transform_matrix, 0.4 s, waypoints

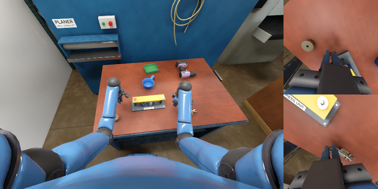R 514 -269 122, 2 0 -100, 80 -59 1, 12. L 542 175 122, 1 0 -100, 82 -57 1, 12. Base. Head 0 55. Camera 102 0 845, 57 0 -82, 0 -100 0
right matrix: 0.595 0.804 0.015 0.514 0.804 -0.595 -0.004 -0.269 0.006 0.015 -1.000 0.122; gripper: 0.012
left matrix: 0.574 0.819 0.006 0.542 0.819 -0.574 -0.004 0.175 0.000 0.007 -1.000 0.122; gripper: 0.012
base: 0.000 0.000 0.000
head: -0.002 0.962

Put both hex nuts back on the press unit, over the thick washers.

right matrix: 0.028 0.998 0.048 0.543 1.000 -0.028 -0.002 -0.234 -0.001 0.049 -0.999 0.151; gripper: 0.000
left matrix: 0.023 1.000 0.013 0.554 1.000 -0.023 0.001 0.119 0.001 0.013 -1.000 0.151; gripper: 0.000
